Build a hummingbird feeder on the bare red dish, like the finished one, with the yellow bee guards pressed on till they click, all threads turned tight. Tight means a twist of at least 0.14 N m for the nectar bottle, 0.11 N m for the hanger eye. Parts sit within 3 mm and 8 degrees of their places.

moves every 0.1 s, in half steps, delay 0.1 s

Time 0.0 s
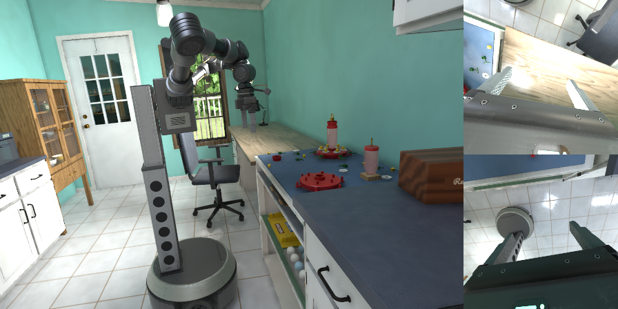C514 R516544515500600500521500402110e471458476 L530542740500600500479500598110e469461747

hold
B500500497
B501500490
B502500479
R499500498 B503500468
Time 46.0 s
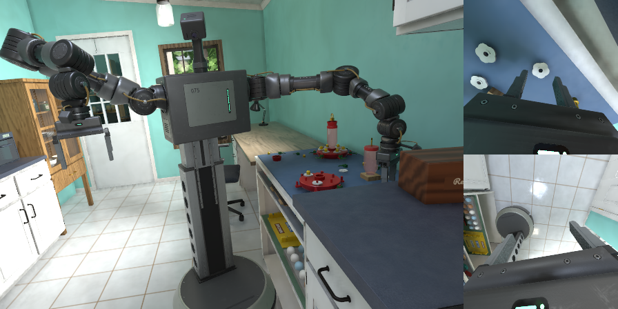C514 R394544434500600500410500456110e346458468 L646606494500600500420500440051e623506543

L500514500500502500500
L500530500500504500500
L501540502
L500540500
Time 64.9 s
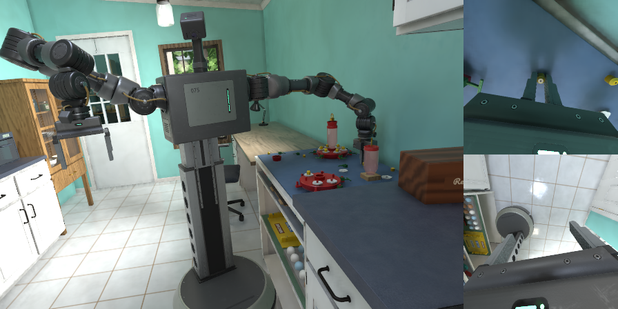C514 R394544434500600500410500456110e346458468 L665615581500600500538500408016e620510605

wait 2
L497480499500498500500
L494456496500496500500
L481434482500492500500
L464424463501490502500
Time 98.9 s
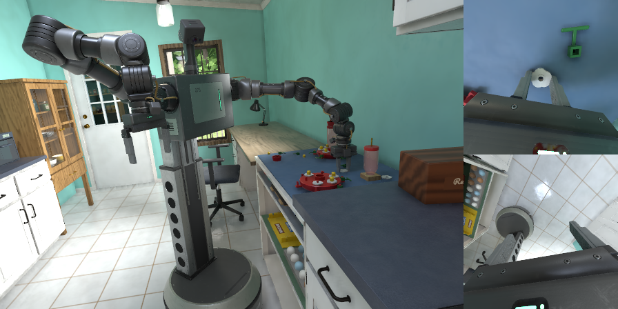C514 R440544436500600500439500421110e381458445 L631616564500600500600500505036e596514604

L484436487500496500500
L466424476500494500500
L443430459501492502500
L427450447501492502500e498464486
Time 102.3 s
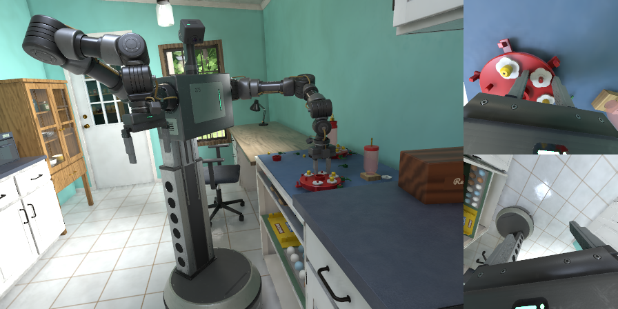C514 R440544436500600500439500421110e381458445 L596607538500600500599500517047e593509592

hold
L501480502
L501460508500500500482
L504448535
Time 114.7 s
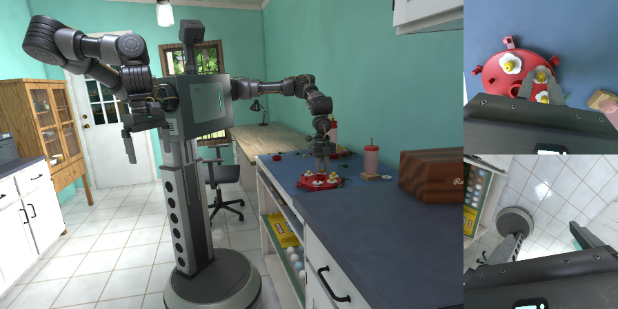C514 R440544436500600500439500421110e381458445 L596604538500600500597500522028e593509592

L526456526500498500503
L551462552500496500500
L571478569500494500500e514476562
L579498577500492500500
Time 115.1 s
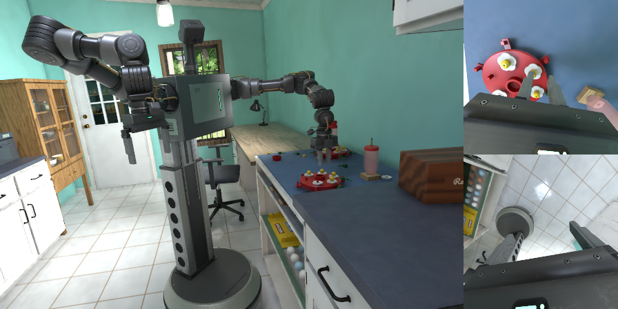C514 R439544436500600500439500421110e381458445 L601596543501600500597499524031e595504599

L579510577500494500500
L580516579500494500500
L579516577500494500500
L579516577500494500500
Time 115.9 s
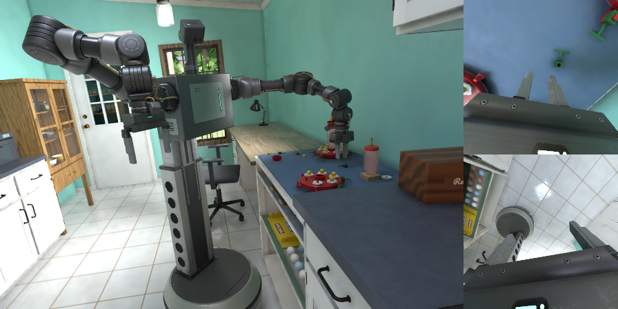C514 R440544436500600500439500421110e381458445 L633601574499600500595501532031e597506616

L527522528
L510518509
hold
hold
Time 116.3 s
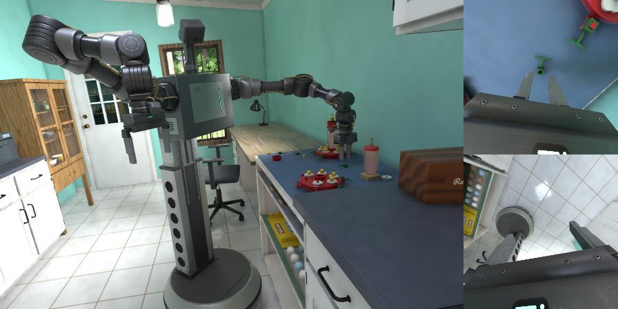C514 R440544436500600500439500421110e381458445 L640605581500600500594500533031e597509616

hold
L500500500
hold
L500508500500498500500
L500520500500494500500
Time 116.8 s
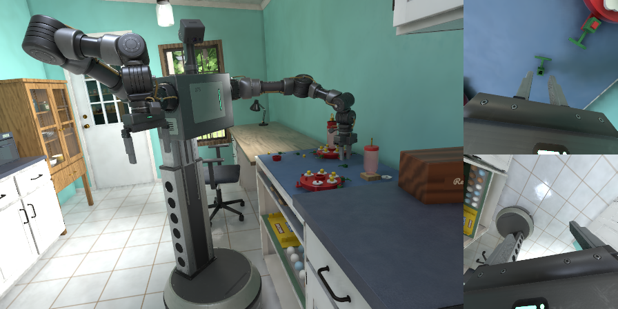C514 R440544436500600500439500421110e381458445 L640606581500600500594500533031e597509616

L498532501500492500500
L498540501
L500536500500498500500
L500526500
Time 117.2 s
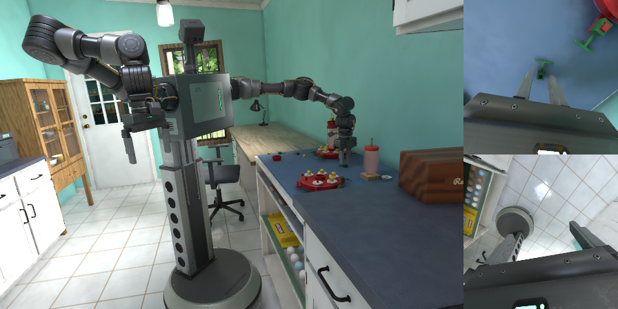C514 R440544436500600500439500421110e381458445 L640611581500600500593500537031e597514615

L501512502
hold
hold
L500500500500500500477
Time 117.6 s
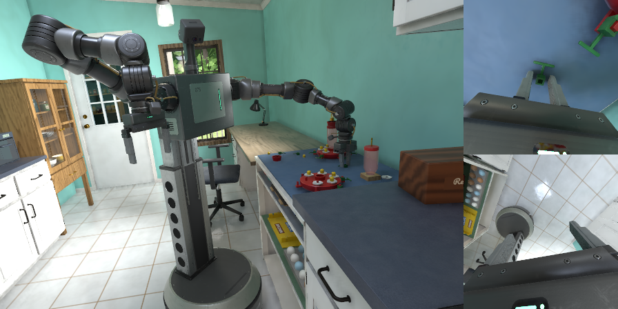C514 R440544436500600500439500421110e381458445 L640615581500600500593500537031e596516614

hold
hold
hold
hold
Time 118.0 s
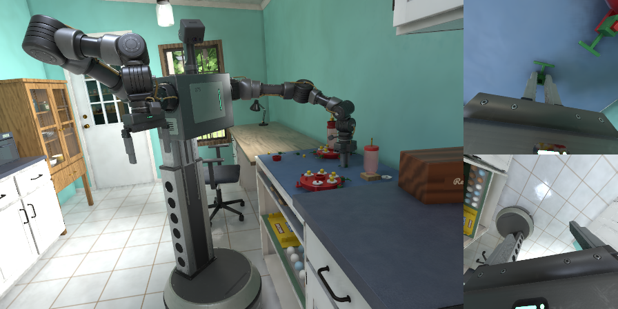C514 R440544436500600500439500421110e381458445 L640615581500600500593500537015e596516614

hold
L499482498500504500500
L497464497500508500500
L487444490500520500500
L474438481500530500500
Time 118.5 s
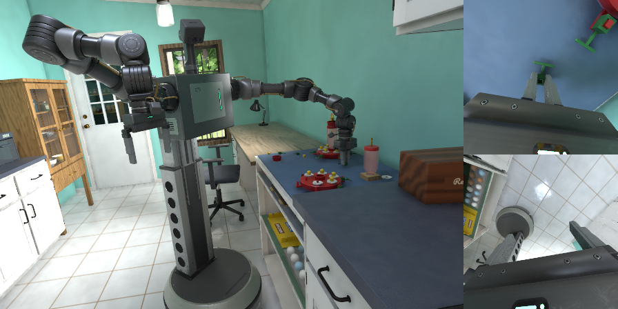C514 R440544436500600500439500421110e381458445 L639610580500600500594500533015e597514615

L462444468500536500500e504450509
L456460463501536502500
L448476455501538502500
L441486449501538502500
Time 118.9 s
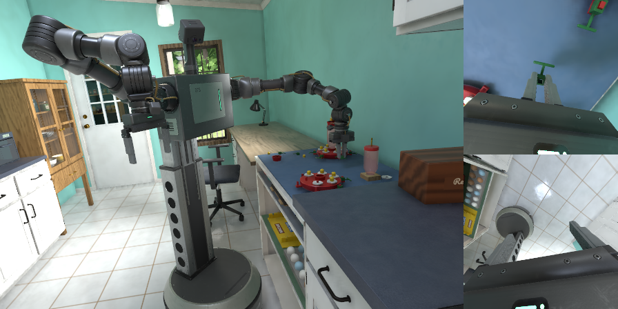C514 R439544436500600500439500421110e381458445 L630600572500600500600500505015e597503616

L432494444500536500500
L427496438498536501500
L425500437498538501500e498488466
L428502440500538500500
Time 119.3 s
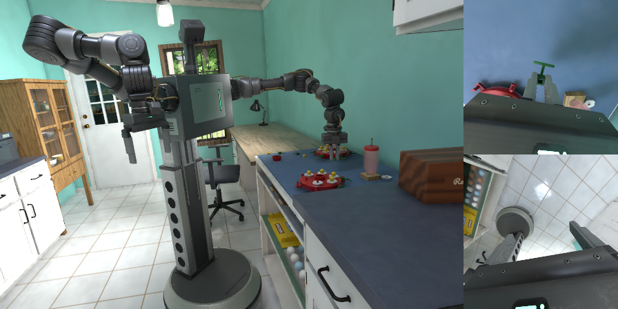C514 R440544436500600500439500421110e381458445 L617599561500600500598500482015e597502613

L438504448500534500500
L449508457501530502500
L459510465501522502500
L464516472500514500500
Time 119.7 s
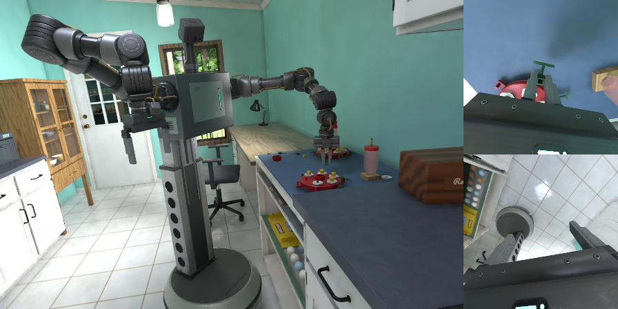C514 R439544436500600500439500421110e381458444 L605600551500600500591500459015e596501605

L476518480
L487516490
L497512497
L500510500
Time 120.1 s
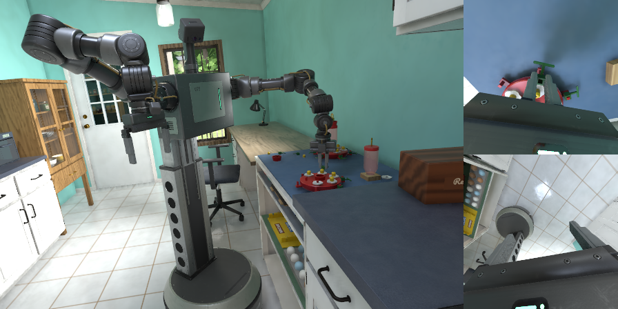C514 R440544436500600500439500421110e381458445 L601603547500600500589500455015e595504600

hold
L500504500
hold
hold
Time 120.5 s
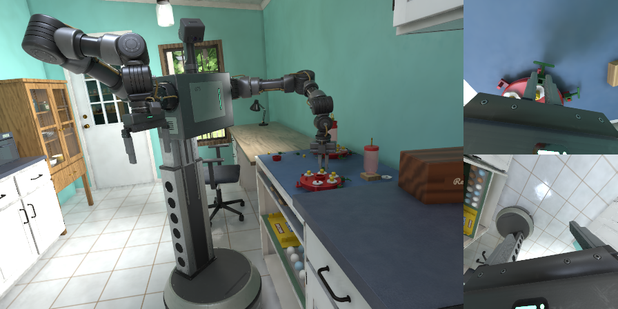C514 R440544436500600500439500421110e381458445 L601605547500600500589500455015e595505600

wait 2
L500502500
L500506500
L500510500
L500512500
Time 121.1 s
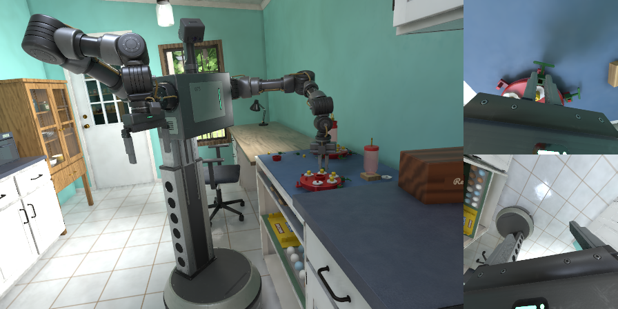C514 R440544436500600500439500421110e381458445 L601606547500600500589500455015e595505600

L500512500
L500510500
L500510500
L500512500
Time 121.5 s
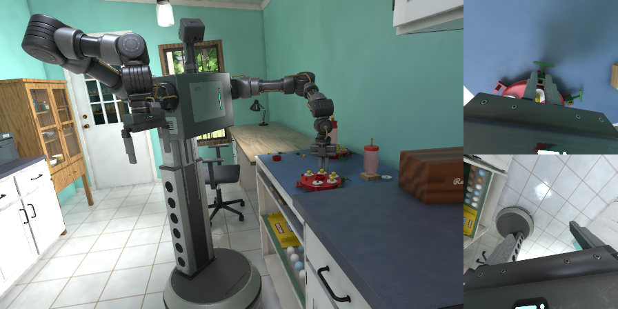C514 R440544436500600500439500421110e381458445 L601608547500600500589500455015e595507599

L501512502
L501512502
L500510500500500500511
hold
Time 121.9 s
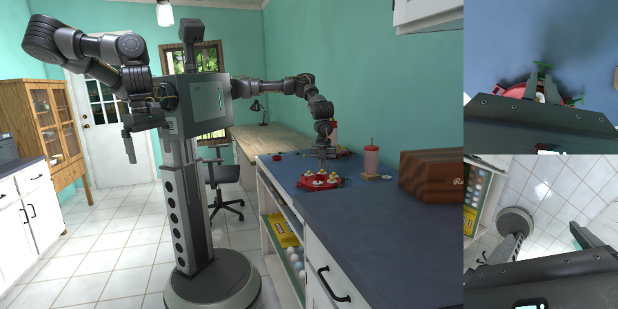C514 R440544436500600500439500421110e381458445 L601611547500600500589500455015e595508599

hold
L500500500
hold
hold
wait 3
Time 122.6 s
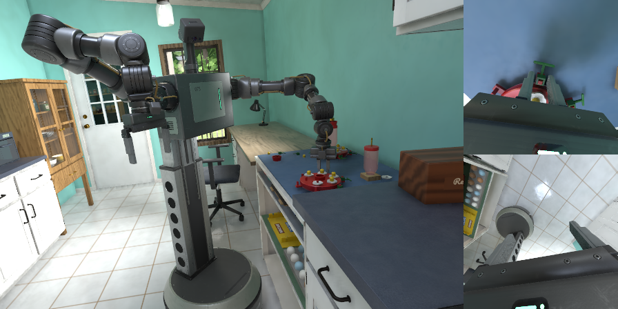C514 R440544436500600500439500421110e381458445 L601611547500600500589500455026e595509599

L499478503
L499456507500498500504
L500440535500490500500
L497442569500484500500
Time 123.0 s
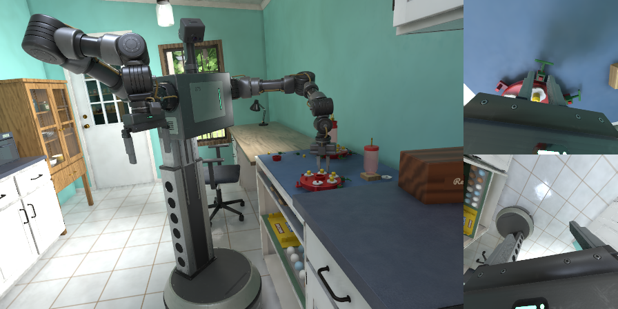C514 R440544436500600500439500421110e381458445 L601605548500600500590500456030e595506600

L498458597498480501500
L497480610499478503500
L498496616501480502500e498492612
L496504617502482499500
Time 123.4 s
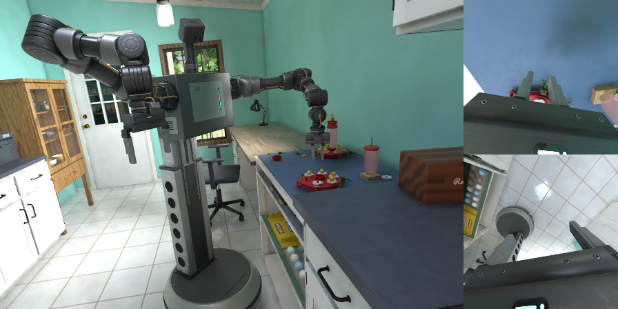C514 R440544436500600500439500421110e381458444 L600598568500600499595500470030e597501620

L496506617502484499500
L495506615501484502500
L496504617501482502500
L497506619500482500500
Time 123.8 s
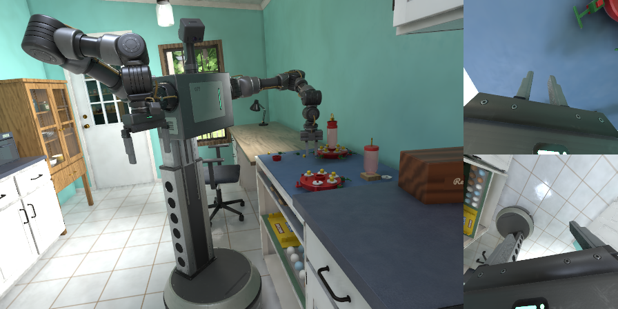C514 R439544436500600500439500421110e381458445 L599599593500600500598500482030e594501643

L497506619500482500500
L495506615500484500500
L495504615500484500500
L495504615500484500500
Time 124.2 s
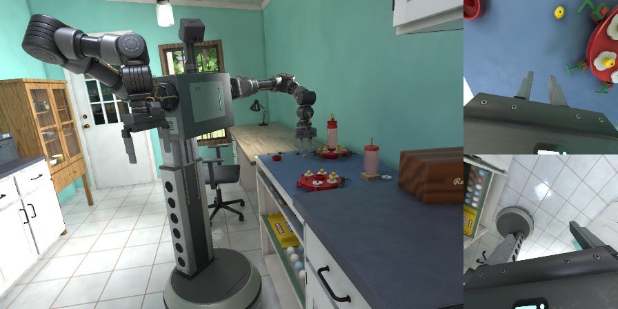C514 R440544436500600500439500421110e381458445 L598600617500600499600500494030e584504667

L497506619502482499500
L496506617502482499500
L496508613500482500500
L498508606500484500500
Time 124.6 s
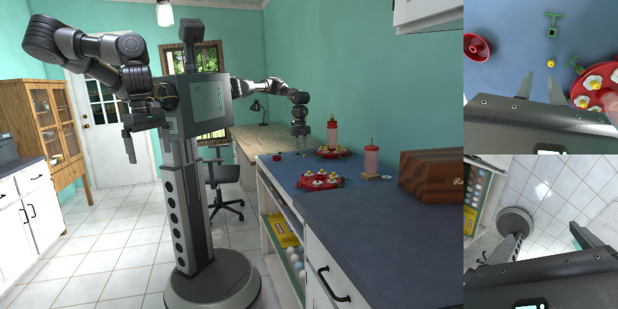C514 R440544436500600500439500421110e381458445 L597601641500600500600500507030e569507686

L497512593501486502500
L496516576503490501500
L499518544502494499500
L501518517
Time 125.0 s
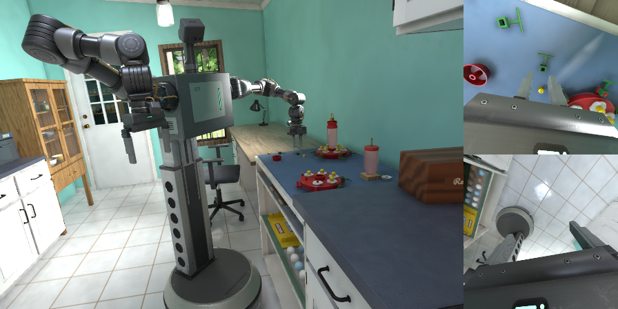C514 R439544436500600500439500421110e381458445 L597604659500600500599500516030e557509696

hold
hold
L501500497
hold
